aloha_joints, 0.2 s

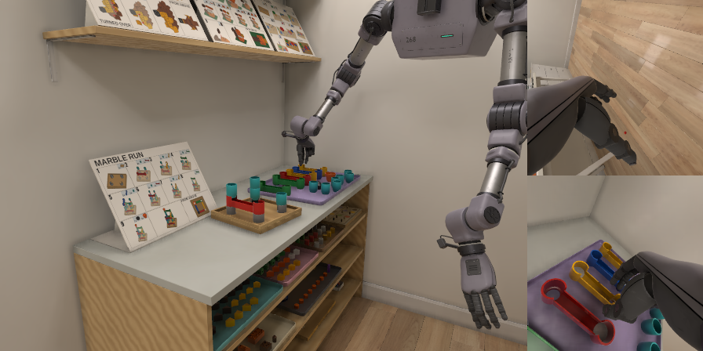R joints -43 46 87 29 -78 158, 21 -626 846, 0 0 -100, -88 -47 0, 39, tips 15 20 125, 23 74 126, 5 74 125, -11 40 66, -27 37 59. L joints 8 9 39 147 37 -152, 323 352 661, -40 37 -84, -91 -28 31, 96, tips 15 12 123, 26 -105 124, 5 -106 125, -16 -106 122, -40 -102 103. Torso joints 636. Base. Camera 1304 647 1224, -61 -75 -24, -78 63 0
[0.147, 0.151, 0.673, 2.574, 0.642, -2.652, 1.00, 0.015, 0.012, 0.123, 0.026, -0.105, 0.124, 0.005, -0.106, 0.125, -0.016, -0.106, 0.122, -0.040, -0.102, 0.103, -0.757, 0.795, 1.510, 0.510, -1.356, 2.755, 0.40, 0.015, 0.020, 0.125, 0.023, 0.074, 0.126, 0.005, 0.074, 0.125, -0.011, 0.040, 0.066, -0.027, 0.037, 0.059, 0.636, 0.000, 0.000, 0.000]

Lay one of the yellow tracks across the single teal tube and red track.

[0.160, 0.147, 0.659, 2.566, 0.640, -2.646, 1.00, 0.015, 0.012, 0.123, 0.026, -0.105, 0.124, 0.005, -0.106, 0.125, -0.016, -0.106, 0.122, -0.040, -0.102, 0.103, -0.750, 0.800, 1.507, 0.515, -1.358, 2.753, 0.40, 0.015, 0.020, 0.124, 0.023, 0.073, 0.125, 0.005, 0.074, 0.125, -0.011, 0.040, 0.066, -0.027, 0.037, 0.059, 0.636, 0.008, -0.004, -0.018]
